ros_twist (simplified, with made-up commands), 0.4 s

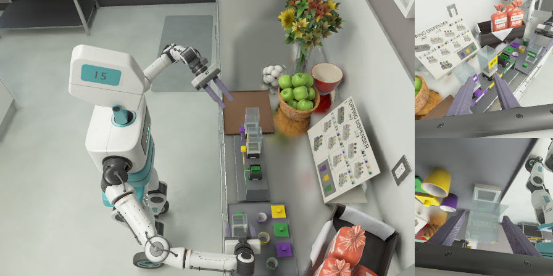R 526 -337 991, -1 78 -63, -100 -1 0, 85. L 491 130 1246, 62 -54 -58, -65 -76 0, 45. Base. Camera 442 -866 2283, -3 61 -79, 100 0 -4

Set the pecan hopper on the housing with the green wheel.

right_twist: {linear: {x: 0.001, y: -0.002, z: 0.001}, angular: {x: -0.70, y: 0.00, z: 0.00}}
right_gripper: {position: 0.085}
left_twist: {linear: {x: 0.000, y: 0.000, z: 0.000}, angular: {x: 0.00, y: 0.00, z: 0.00}}
left_gripper: {position: 0.045}
cmd_vel: {linear: {x: 0.000, y: 0.000}, angular: {z: 0.000}}
